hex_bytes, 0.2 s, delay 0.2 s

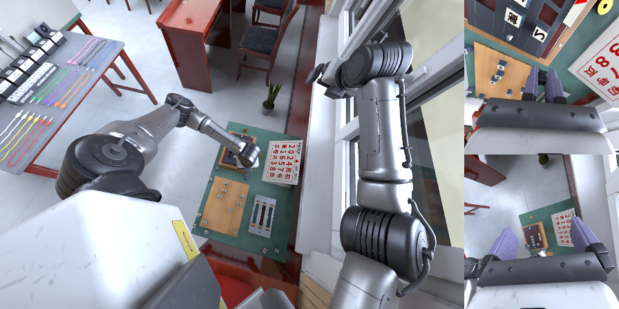R 286 356 372, 5 82 57, 91 19 -36, 94. L 70 752 233, 1 100 0, 100 -1 6, 16. Base. Head 57 68. Camera 874, 0 93 37, 100 0 0

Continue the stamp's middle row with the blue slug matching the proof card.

800800800800800800000A6177A76E8027FC94CEC8800800800800800
